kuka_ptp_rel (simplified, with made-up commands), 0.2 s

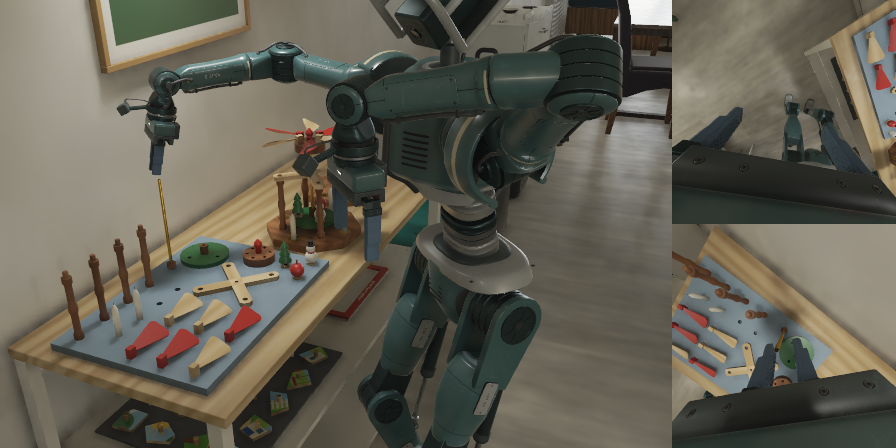R joints 103 66 -106 73 -84 74 2, 542 -487 1050, 23 2 -97, 7 -100 0, 25. L joints -17 127 33 127 -55 78 -131, 329 256 1158, 0 0 -100, 0 -100 0, 110. Torso joints 462. Base. Camera 680 1113 1613, -32 -85 -42, -93 36 -3

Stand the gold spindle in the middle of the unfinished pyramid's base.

R: PTP_REL {A1 -0.11, A2 0.35, A3 -0.10, A4 1.29, A5 -0.35, A6 -0.33, A7 0.98}
